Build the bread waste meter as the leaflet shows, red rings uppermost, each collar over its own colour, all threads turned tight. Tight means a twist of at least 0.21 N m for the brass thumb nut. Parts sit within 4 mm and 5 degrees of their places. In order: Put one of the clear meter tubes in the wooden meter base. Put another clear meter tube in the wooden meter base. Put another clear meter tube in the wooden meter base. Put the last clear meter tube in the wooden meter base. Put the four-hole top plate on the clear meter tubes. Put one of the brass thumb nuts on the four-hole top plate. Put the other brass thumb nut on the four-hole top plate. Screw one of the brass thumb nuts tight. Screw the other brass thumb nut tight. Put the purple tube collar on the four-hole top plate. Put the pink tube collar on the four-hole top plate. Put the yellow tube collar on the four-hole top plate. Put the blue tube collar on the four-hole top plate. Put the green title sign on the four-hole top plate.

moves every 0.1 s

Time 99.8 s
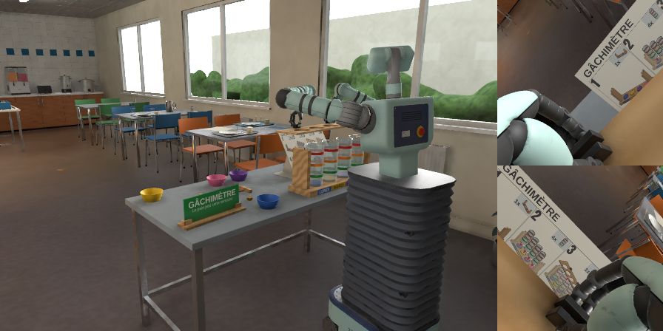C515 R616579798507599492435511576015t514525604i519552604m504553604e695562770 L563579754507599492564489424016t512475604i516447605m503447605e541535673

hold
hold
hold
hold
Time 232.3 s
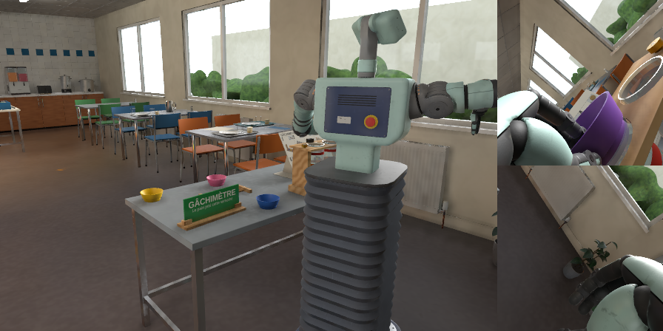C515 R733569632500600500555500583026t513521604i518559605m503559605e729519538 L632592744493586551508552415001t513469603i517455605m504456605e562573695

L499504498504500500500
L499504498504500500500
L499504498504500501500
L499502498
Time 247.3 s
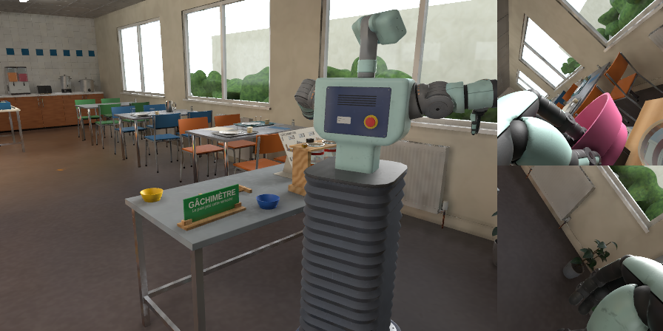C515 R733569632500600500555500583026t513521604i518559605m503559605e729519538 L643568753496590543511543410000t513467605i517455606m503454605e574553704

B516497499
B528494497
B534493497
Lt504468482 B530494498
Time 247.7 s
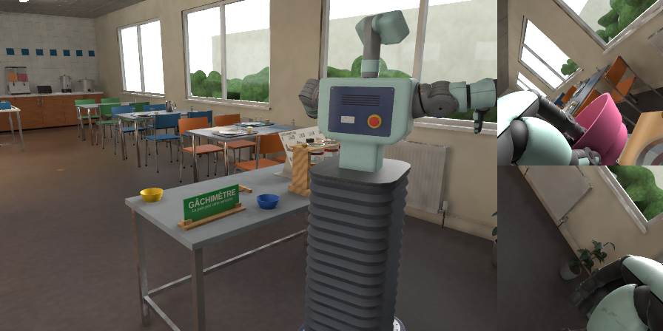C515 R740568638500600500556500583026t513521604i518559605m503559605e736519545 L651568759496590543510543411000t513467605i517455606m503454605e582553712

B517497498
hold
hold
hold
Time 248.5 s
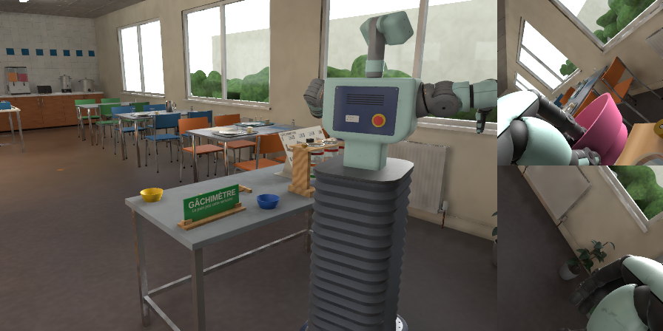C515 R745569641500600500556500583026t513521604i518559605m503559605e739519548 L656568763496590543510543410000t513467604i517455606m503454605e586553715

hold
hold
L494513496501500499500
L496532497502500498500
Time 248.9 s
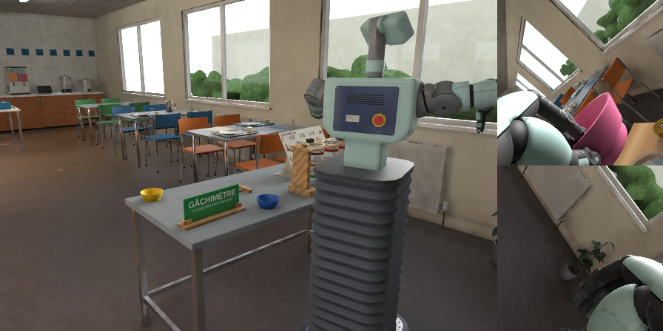C515 R744569641500600500556500583026t513521604i518559605m503559605e739518547 L655571762496590544510544411000t513467604i517455606m503454605e585554715

L498535499
L499529500501500499500e497509497
L498516499e498503499
R498498499 L498504499
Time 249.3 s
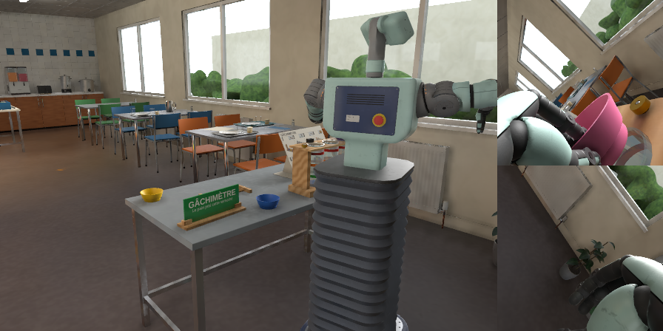C515 R745569641500600500556500583026t513521604i518559605m503559605e739519547 L655583762498589545511545411000t513467604i517455606m503454605e583559713

hold
hold
L498498499
hold
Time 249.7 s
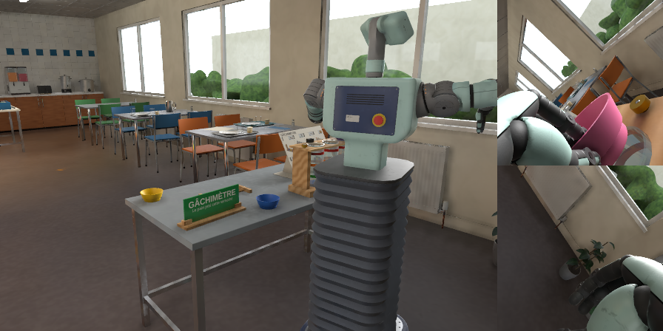C515 R744569641500600500556500583026t513521604i518559605m503559605e739519548 L654584762498589545511545411000t513467604i517455606m503454605e583559713

L499500500
L500502501t503468482i498526485
L500503501
L500503500
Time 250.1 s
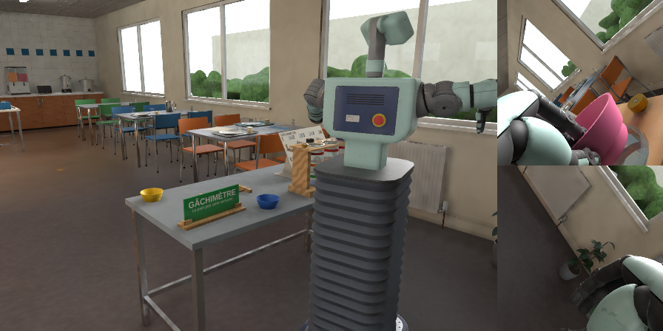C515 R744569641500600500556500583026t513521604i518559605m503559605e739519548 L655585763498589545511545411000t512467604i517455606m503454605e583559713

L499503500
L499504501
L499504501499500499500
L499504500
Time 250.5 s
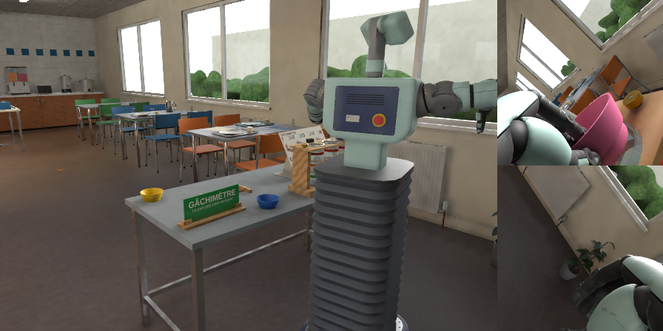C515 R744569641500600500556500583026t513521604i518559605m503559605e739519548 L655587763498590544511544411000t512467604i517455606m503454605e584560713

L499504499500500500500
L499503499
L498503501501500500500
L498503502502500500500
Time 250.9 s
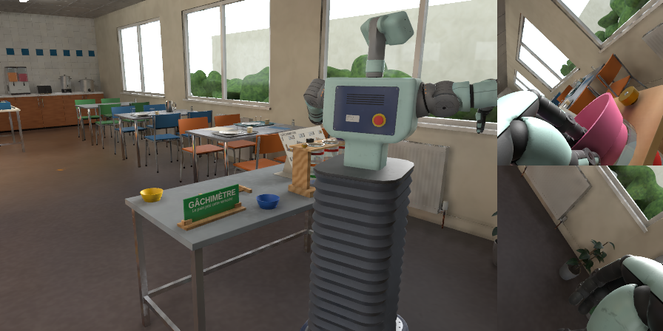C515 R744569641500600500556500583026t513521604i518559605m503559605e739519548 L655590763498589545511545411000t512467604i517455606m503454605e584560712

L498504501503500500500
L499505499504500500500
L499504498504500500500
L499504498504500500500
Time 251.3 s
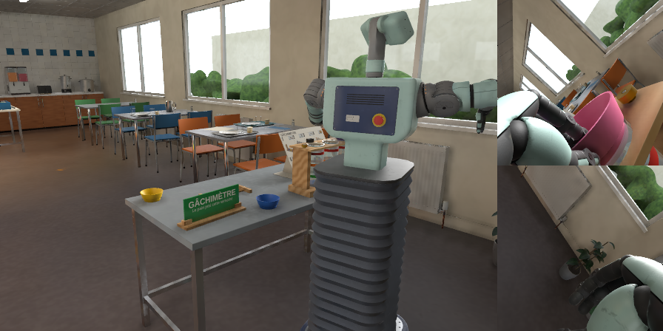C515 R744569641500600500556500583026t513521604i518559605m503559605e739519548 L655592763497587549511549414000t512467604i517456606m502454605e584562712

L498504498505500500500
L498504498504500500500
L499504497504500500500
L499502498
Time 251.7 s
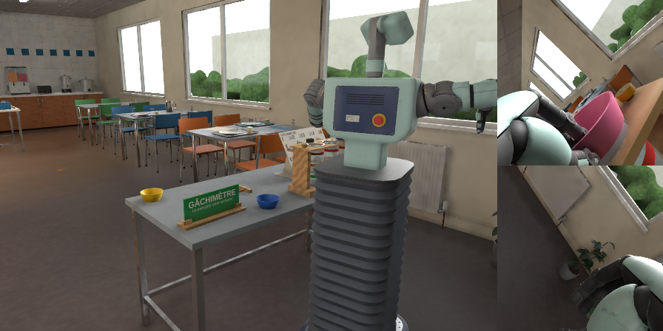C515 R744569641500600500556500583026t513521604i518559605m503559605e739519548 L655594763497583555511555417000t512467604i517456606m502454605e584564711

hold
hold
hold
Lt502481492i499515493m501507496
Lt500498500i500501500m500501500
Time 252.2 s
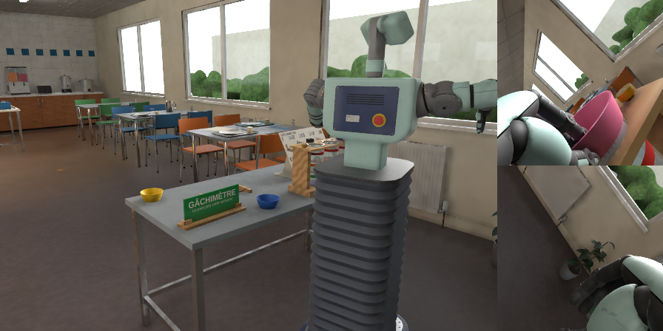C515 R744569641500600500556500583026t513521604i518559605m503559605e739519548 L655594763497583556511556418000t512467604i517456606m502454605e584564710

L499500499t500501500i500499500m500499500
Lt500501500i501499500m500499500
Lt500502499i500499499m500499499
Lt500503499i500499499m500498499
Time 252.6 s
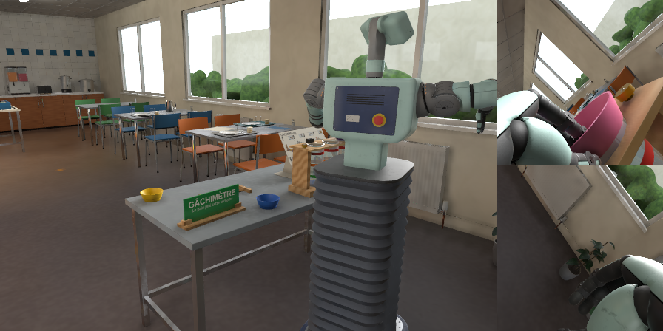C515 R744569641500600500556500583026t513521604i518559605m503559605e739519548 L655595763497583556511556418005t512470605i517452606m502451606e584564710

Lt501508500i500492499m500492500
Lt501512500i500485499m501487500
Li500484498
Lt500508500i500492500m501495500
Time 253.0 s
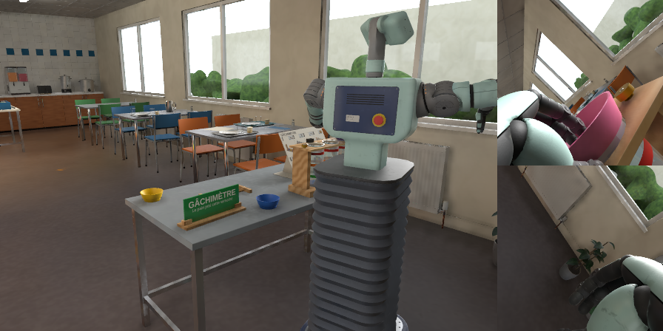C515 R744569641500600500556500583026t513521604i518559605m503559605e739519548 L655595763497583556511556418025t512477604i517440605m503440605e584564710

Lt500507501i500499501
Lt500507501
Lt500507501
L498500499t500507501
L498499497t500508501
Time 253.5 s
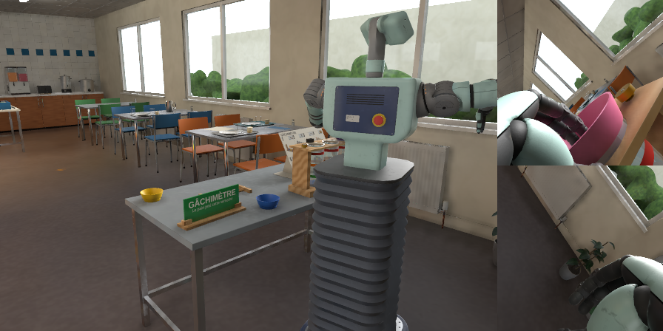C515 R744569641500600500556500583026t513521604i518559605m503559605e739519548 L655594763497583556511556418028t513479604i517439606m503439605e584564710

L499499496
L498491497t500508501e500496502
L496473499t500508501e497490506
L487463502500499500500t500501500e490489507
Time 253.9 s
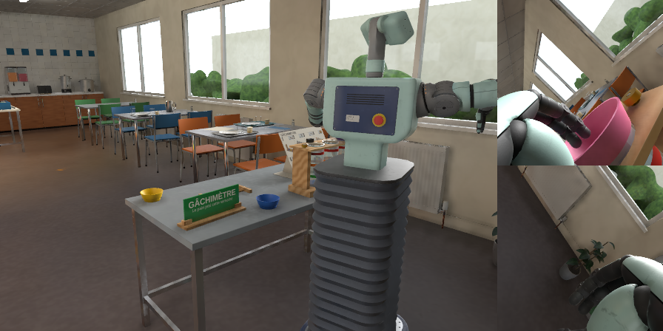C515 R744569641500600500556500583026t513521604i518559605m503559605e739519548 L655589762497583556510556418035t513487605i517439606m503439605e583562711

L470468506500497500500t500496500e478493507
L457479509499495500500e468495506
L450490511499494500500e463497503
L447497511499494500500e460497500
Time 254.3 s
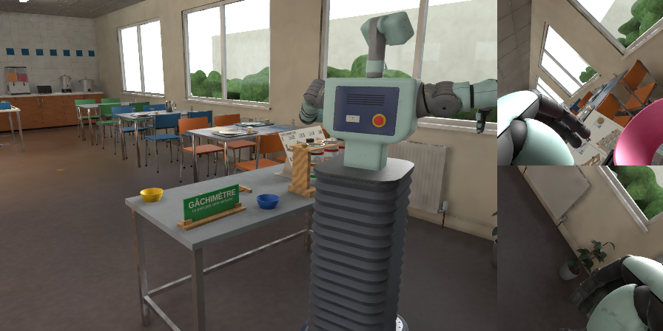C515 R744569641500600500556500583026t513521604i518559605m503559605e739519548 L638579765494584554516555418032t513483605i517439606m503439605e569560714

L447499511499494500500e459495498
L447499511499494501500e460492497
L448499510499494501500e461489496
L449499510499494500500e462487494
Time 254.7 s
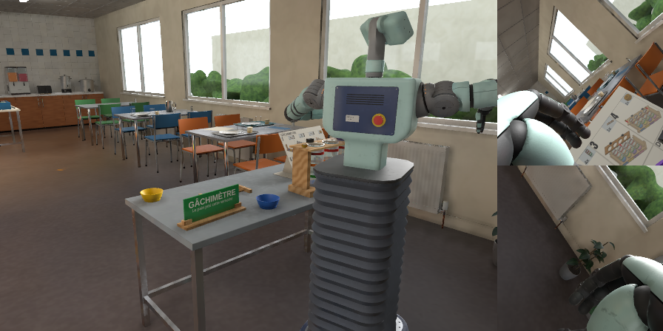C515 R744569641500600500556500583026t513521604i518559605m503559605e739519548 L615580769489584552522553418031t513483605i517439606m503439605e551556712

L448499511500495500500e463484492
L448499511499495500500e465482491
L448498510499494500500e467480490
L448498508499494501500e468478488
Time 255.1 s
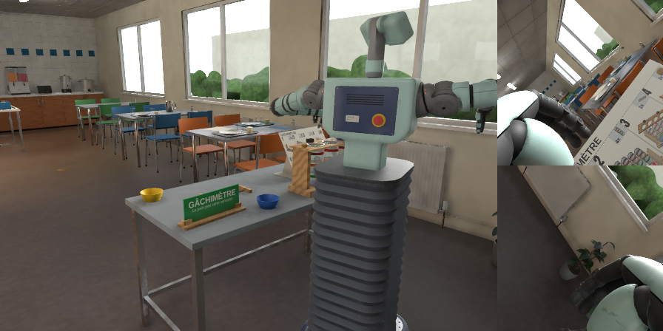C515 R744569641500600500556500583026t513521604i518559605m503559605e739519548 L595580773486585551528552420031t513483605i517439606m503439605e534548707

L448498506499494500500e470477486
L448498503499494500500e472474485
L448499500499494501500e474471484
L448498497499494500500
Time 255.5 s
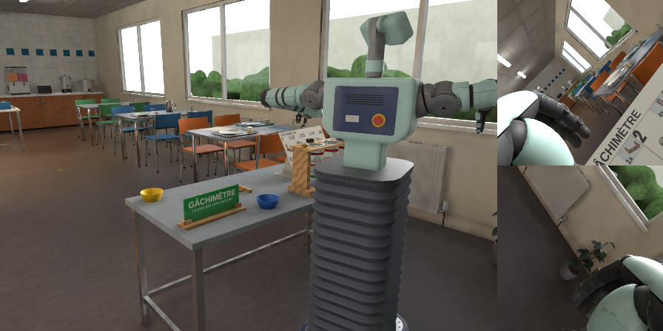C515 R744569641500600500556500583026t513521604i518559605m503559605e739519548 L568580775481586548535551422031t513483605i517439606m503439605e521536700

L448498494499495500500
L448498491499495501500
L449498489499494500500
L450498488499494500500
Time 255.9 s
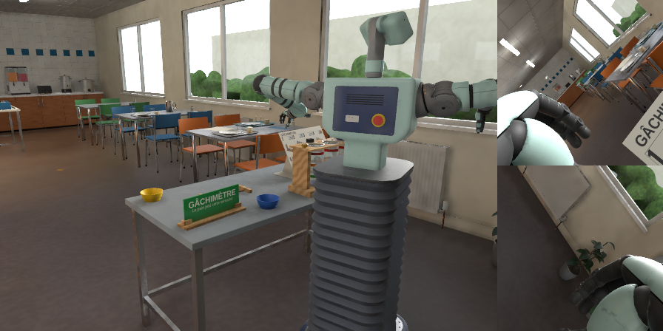C515 R744569641500600500556500583026t513521604i518559605m503559605e739519548 L548580772478586546541551424031t513483605i517439606m503439605e514519691

L449498488499494501500
L449498488499494500500
L449498488499494500500
L449498488499494500500
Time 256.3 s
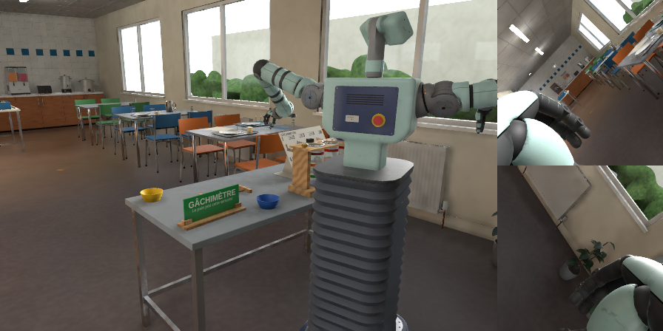C515 R744569641500600500556500583026t513521604i518559605m503559605e739519548 L525580766475587543547550427031t513483605i517439606m503439605e515502685

L449499488499494500500
L450503488499495501500
L451510488499495501500
L456520490499495500500
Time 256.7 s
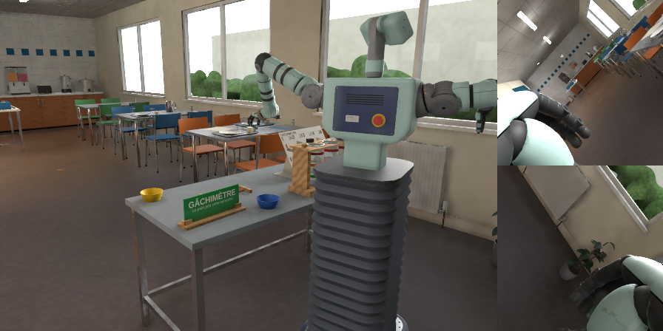C515 R744569641500600500556500583026t513521604i518559605m503559605e739519548 L503581761471587539553549430031t513483605i517439606m503439605e516497683

L465533492499496500500
L476542494499497500500
L488548496
L496551498
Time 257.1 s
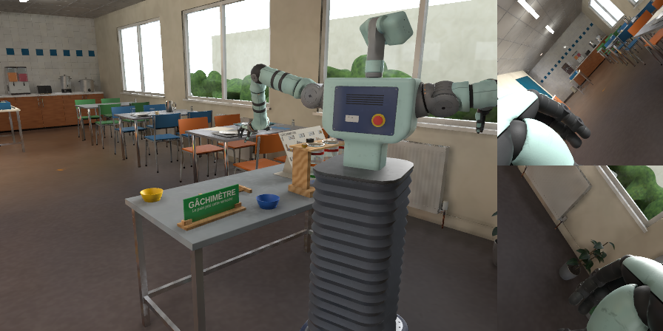C515 R744569641500600500556500583026t513521604i518559605m503559605e739519548 L488600758470588536557547432031t513483605i517439606m503439605e511512685

L500551499
L502551499
L502551499
L502546499
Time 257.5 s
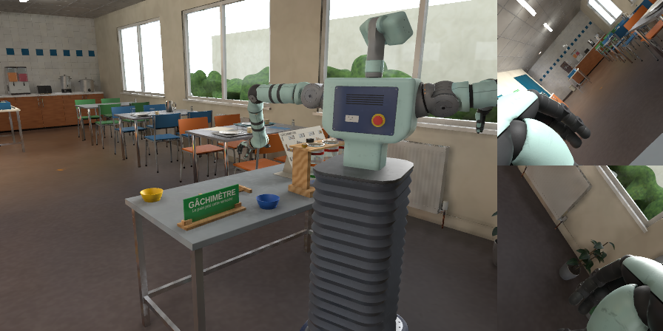C515 R744569641500600500556500583026t513521604i518559605m503559605e739519548 L488621757469588536557547432031t513483605i517439606m503439605e509535686

L503539499
L503527499e503532495
L502511499e500518495
Le500505499
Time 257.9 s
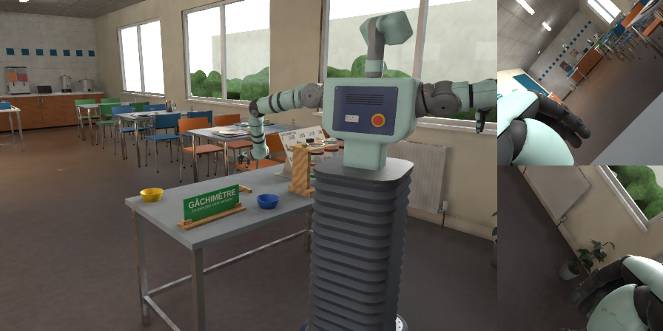C515 R744569641500600500556500583026t513521604i518559605m503559605e739519548 L488636757469588536557547432031t513483605i517439606m503439605e510548685

L501498499
hold
B498501502
B492505507
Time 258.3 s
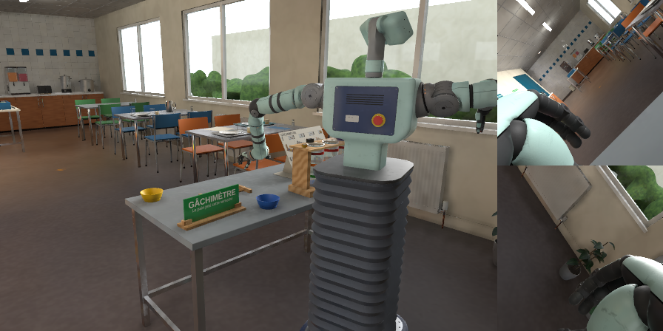C515 R744569642500600500556500583026t513521604i518559605m503559605e739519548 L488636757469588536557548433031t513483605i517439606m503439605e509548684

B482511514
B471517521
B462523528
B455527533
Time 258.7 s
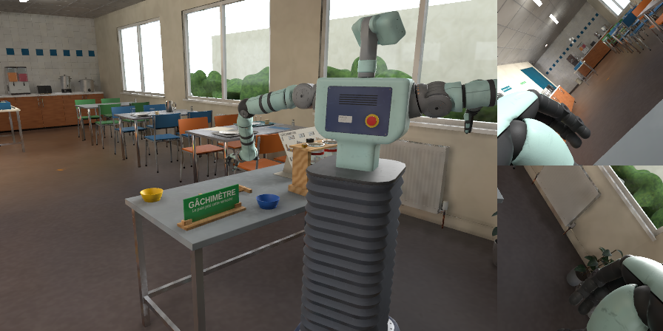C515 R733570643499600500552501586026t513521604i518559605m503559605e729518549 L471636746467588534560548436031t513483605i517439606m503439605e492548671

B450529537
B447531540
B446531540
B447530539
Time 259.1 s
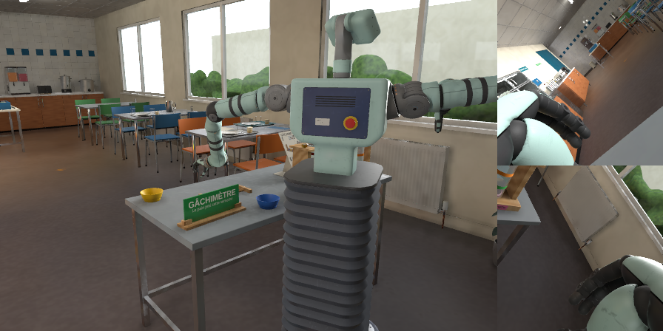C515 R702569644500600500541500591026t513521604i518559605m503559605e711519551 L431637716464588531567547443031t513483605i517439606m503439605e461548644

B450529537
B456526533
B463521527
B472516521
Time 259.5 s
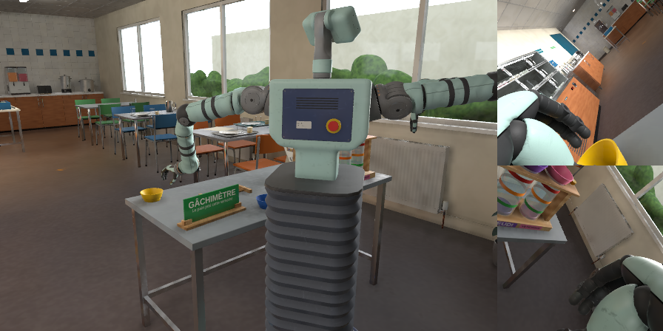C515 R675568642500600500531500595026t513521604i518559605m503559605e696519551 L398637683461588527573547451031t513483605i517439606m503439605e437548617

B482511514
B492505506
hold
hold
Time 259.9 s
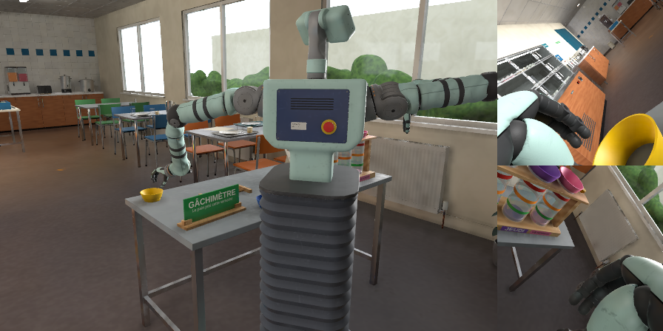C515 R667568640500600500528500596026t513521604i518559605m503559605e692520551 L388636672460588525575548453031t513483605i517439606m503439605e431548610

hold
hold
hold
hold
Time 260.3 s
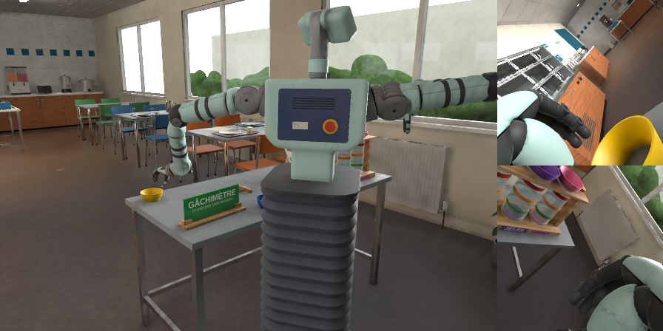C515 R668569641500600500528500596026t513521604i518559605m503559605e692519551 L389636673460588525575547453031t513483605i517439606m503439605e431548610

hold
hold
L503507503t500497500i500503500m500502500
L504516506t500494499i500504499e506525497
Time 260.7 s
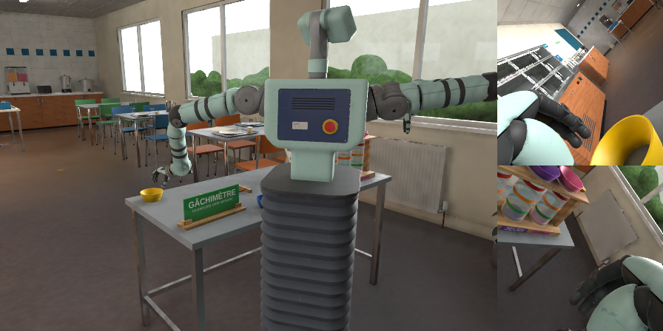C515 R668569641500600500528500596026t513521604i518559605m503559605e692519551 L389638673460588525575547453030t513482605i517439606m503440605e432550611

L503519504t500498500i500502500e507528494
L501517499e507523495
L500509498
hold
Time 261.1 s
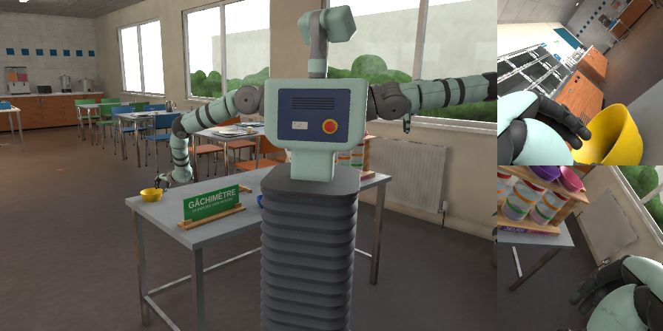C515 R668569641500600500528500596026t513521604i518559605m503559605e692519551 L390645675460588525575547453026t513480605i517441606m503441605e435559609

L501499499
hold
hold
hold
L499498499
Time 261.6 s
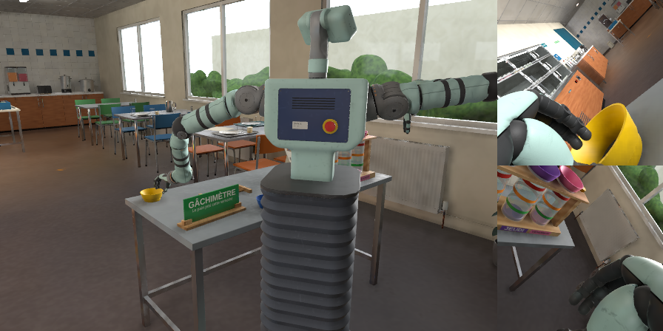C515 R668569641500600500528500596026t513521604i518559605m503559605e692519551 L390645675460588525575548453027t513480605i517441606m503441605e435560609

hold
hold
hold
L498506501501501501500
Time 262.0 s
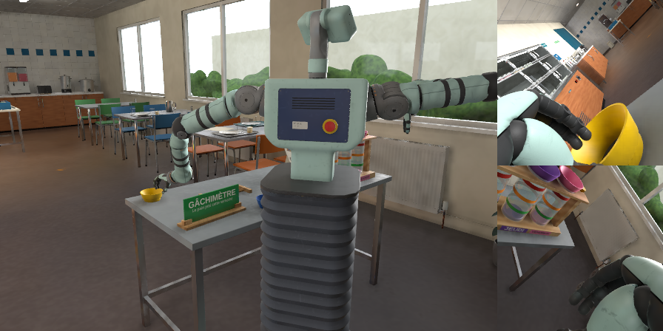C515 R668569641500600500528500596026t513521604i518559605m503559605e692519551 L390646675459588525574548453027t513480605i517441606m503441605e435559609

L495515502e510523499
L493517502e513525501
L494516502
L497509501
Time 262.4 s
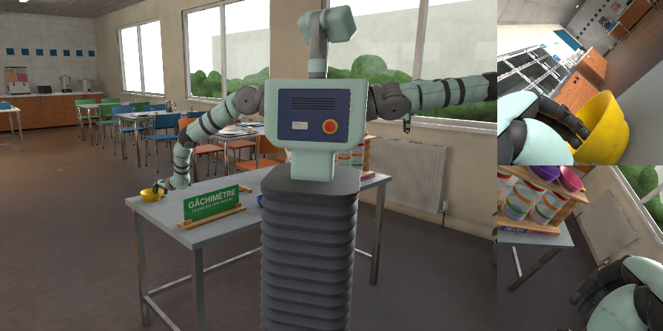C515 R668569641500600500528500596026t513521604i518559605m503559605e692519551 L387654676459588526574548453027t513480605i517441606m503441605e440569610

hold
hold
hold
Lt500494500i500506500m500505500
hold
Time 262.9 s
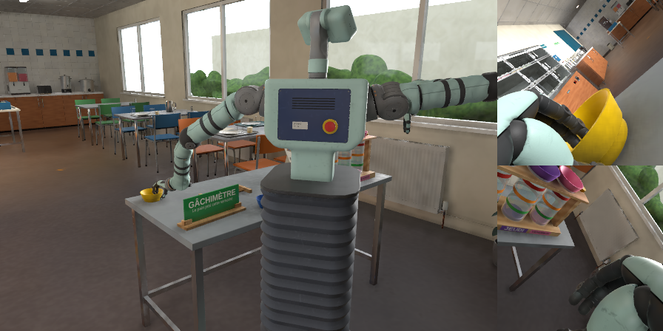C515 R668569641500600500528500596026t513521604i518559605m503559605e692519551 L387654676459587526574549453022t513478605i517444606m503443605e441570610

Lt500494500i500507500m500505500
Lt500494500i500507500m500505500
Lt500494500i500507500m500505500
Lt500494500i500507500m500505500
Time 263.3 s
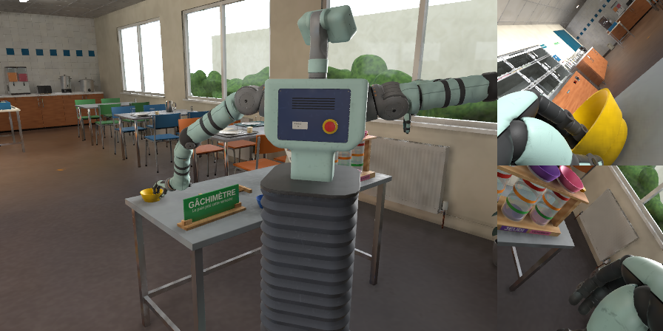C515 R668569641500600500528500596026t513521604i518559605m503559605e692519551 L387654676459587526574548453007t513470605i517452606m503450605e441570610

Lt500494499i500507499m500505500
Lt500494499i500503499m500505500
Lt500499499m500505500
Lt500492498i500508498m500502499
Lt502479491i499516493m500506496
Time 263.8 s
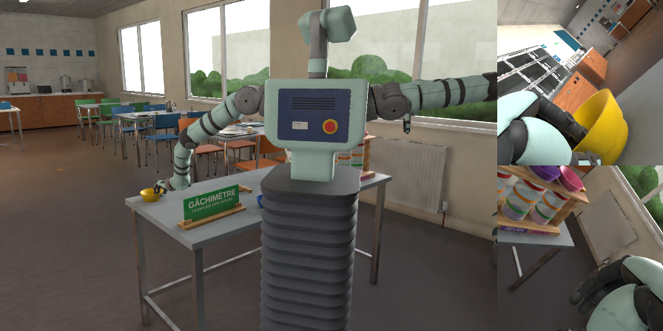C515 R668569641500600500528500596026t513521604i518559605m503559605e692519551 L387654676459587526574549453004t513469605i517454606m503453606e441570610

Lt504468483i498523488m501509494
Lt505466480i497525486m501511493
Lm501511494
hold
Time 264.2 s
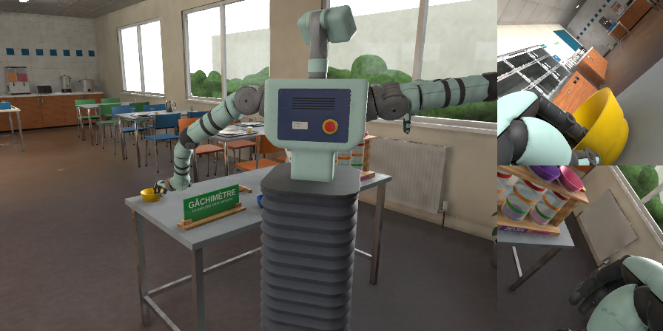C515 R668569641500600500528500596026t513521604i518559605m503559605e692519551 L387654676459587526574548453000t513467604i518455606m505454605e441570610

hold
L508484503500501500500
L519471507500503500500
L532471511500506500500
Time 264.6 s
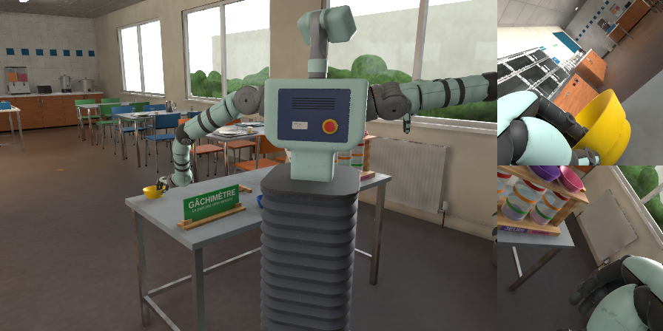C515 R668569641500600500528500596026t513521604i518559605m503559605e692519551 L391648677460588527573548452000t513467604i518455606m506454605e437564608

L542476514500507500500
L547478517500508500500e494484503
L548478518500508500500e496486506
L548479517500508500500e498490506
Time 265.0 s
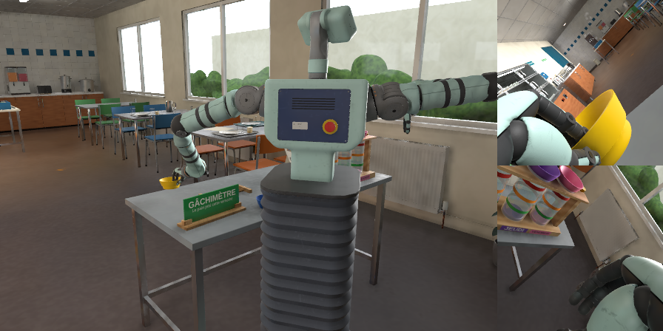C515 R668569641500600500528500596026t513521604i518559605m503559605e692519551 L411639685463588531567548444000t513467604i518455606m506454605e434557609

L548479517500508499500
L547478517500508499500
L547479517500508500500
L548479517500508500500
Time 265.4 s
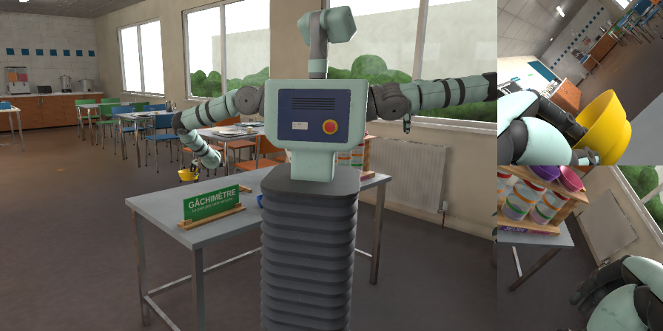C515 R668569641500600500528500596026t513521604i518559605m503559605e692519551 L432630693467588534560548436000t513467604i518455606m506454605e434555612

L547479517500508499500e505500512
L547479517500508499500e506501513
L547479517500508500500e508504514
L547479517501508500500e509506514
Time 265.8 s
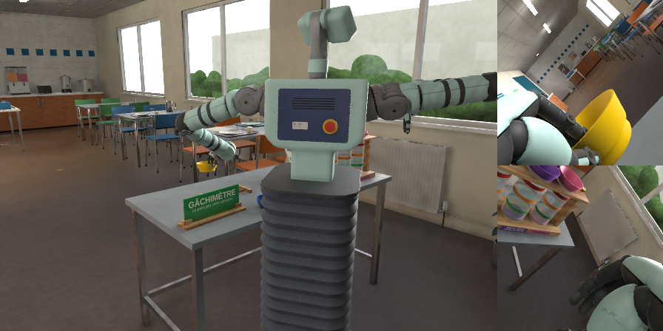C515 R668569641500600500528500596026t513521604i518559605m503559605e692519551 L450623701471588537553547429000t513467604i518455606m506454605e437557618

L547479516501508499500t506468481m498512493e511507516
L546479516500508499500e512507517
L546479516500508500500e515508518
L547480515500508500500m503510495e517508519
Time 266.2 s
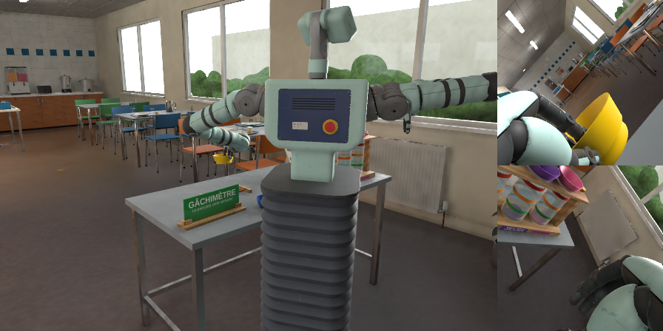C515 R668569641500600500528500596026t513521604i518559605m503559605e692519551 L474613710477588541543547423000t514467604i518455606m501455604e443560625

L548480513500508499500e518508519
L548479511500508499500e519509519
L548479509500508500500e521508519
L548479507500508500500e522507519
